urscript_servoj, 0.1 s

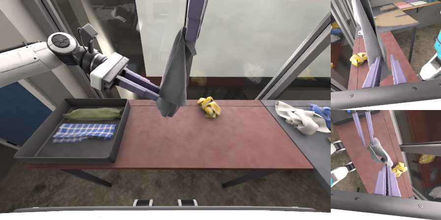R joints 140 18 -97 81 124 -99 2, 433 -61 1211, 24 0 -97, 85 -47 21, 2. L joints 91 53 -86 103 145 -57 -64, 423 31 1049, -15 -88 -45, -99 16 0, 24. Torso joints 315. Base. Head 0 49. Camera 148 0 1281, 66 0 -75, 0 -100 0
servoj([2.4492, 0.3101, -1.7004, 1.4156, 2.1559, -1.7351, 0.0378]) # right
rq_move(252) # right
servoj([1.5853, 0.9171, -1.5023, 1.7941, 2.5350, -0.9907, -1.1186]) # left
rq_move(207) # left
set_torso([0.315])
set_base([0.000, 0.000, 0.0000])
set_head([-0.0017, 0.8512])

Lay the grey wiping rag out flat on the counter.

rq_move(255) # right
servoj([1.5754, 0.9025, -1.5067, 1.8082, 2.5187, -0.9603, -1.1082]) # left
set_base([0.000, 0.000, 0.0003])
